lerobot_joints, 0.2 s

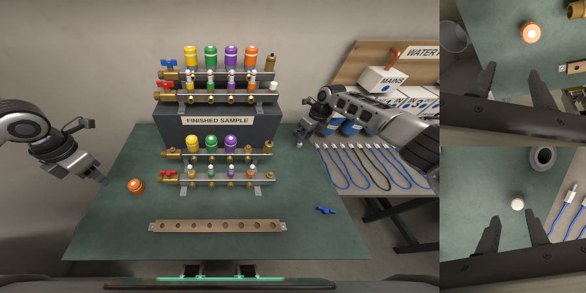R joints 67 40 -74 51 76 -80 -14, 554 -366 862, -1 0 -100, 42 -91 0, 38. L joints 94 86 -106 126 83 -80 15, 318 352 953, 0 0 -100, -42 -91 0, 51. Torso joints 463. Base. Head 0 50. Camera 117 0 1331, 64 0 -77, 0 -100 0
{"right_j1.pos": 67.1, "right_j2.pos": 39.8, "right_j3.pos": -74.3, "right_j4.pos": 51.3, "right_j5.pos": 76.0, "right_j6.pos": -80.0, "right_j7.pos": -14.4, "right_grip.pos": 34, "left_j1.pos": 94.3, "left_j2.pos": 86.5, "left_j3.pos": -106.4, "left_j4.pos": 125.7, "left_j5.pos": 83.2, "left_j6.pos": -80.0, "left_j7.pos": 14.8, "left_grip.pos": 46, "t1.pos": 462.6, "forward.pos": 0.0, "left.pos": 0.0, "turn_left.pos": 0.0, "pan.pos": 0.0, "tilt.pos": 50.1}

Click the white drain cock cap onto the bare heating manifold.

{"right_j1.pos": 66.3, "right_j2.pos": 36.5, "right_j3.pos": -74.1, "right_j4.pos": 44.1, "right_j5.pos": 75.5, "right_j6.pos": -77.4, "right_j7.pos": -18.5, "right_grip.pos": 34, "left_j1.pos": 94.3, "left_j2.pos": 86.5, "left_j3.pos": -106.4, "left_j4.pos": 125.7, "left_j5.pos": 83.2, "left_j6.pos": -80.0, "left_j7.pos": 14.8, "left_grip.pos": 46, "t1.pos": 462.7, "forward.pos": -0.1, "left.pos": 0.0, "turn_left.pos": 0.0, "pan.pos": 0.0, "tilt.pos": 49.9}
